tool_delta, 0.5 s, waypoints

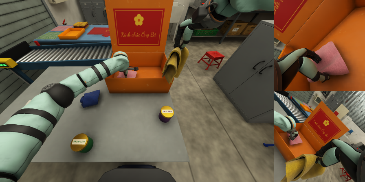R 153 163 342, -8 99 5, -21 -7 98, 0, tips 8 33 103, 18 43 106, 4 48 107. L -78 431 494, 0 100 -2, 12 -2 -99, 47, tips 13 -9 105, 17 -69 105, 4 -69 105. Base. Head 0 36. Camera 475, 0 77 64, 100 0 0

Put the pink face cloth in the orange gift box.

R500500500500500500501t510537477i497474484m501483491 L499500498500500500499t500501500i500499500m500500500 B500500500
